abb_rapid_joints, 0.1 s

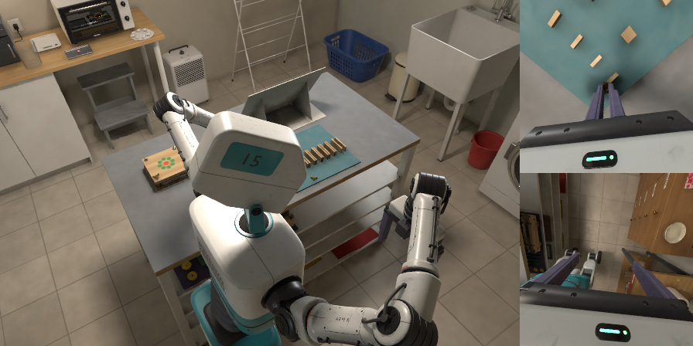R joints -15 138 46 101 140 -98 41, 359 -254 1239, 0 0 -100, 0 -100 0, 128. L joints 6 119 -52 104 -63 44 130, 255 586 883, 0 0 -100, -59 -81 0, 12. Torso joints 389. Base. Camera -210 -572 2132, 33 62 -72, 86 -50 -4
T_ROB_R: MoveAbsJ [-15.5,138.1,45.9,100.8,139.8,-97.9,41.1], vmax, fine, tool0;
T_ROB_R: g_MoveTo 128.0;
T_ROB_L: MoveAbsJ [5.9,119.0,-51.6,103.9,-62.6,44.2,130.4], vmax, fine, tool0;
T_ROB_L: g_MoveTo 11.7;
Set_torso [388.6];
Set_base [0.0,0.0,0.0];

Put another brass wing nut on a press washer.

T_ROB_R: MoveAbsJ [-15.4,138.0,45.9,100.8,139.7,-97.9,41.1], vmax, fine, tool0;
T_ROB_L: MoveAbsJ [6.9,120.5,-51.6,104.4,-61.3,45.3,129.9], vmax, fine, tool0;
T_ROB_L: g_MoveTo 0.2;
Set_base [0.2,0.0,0.0];
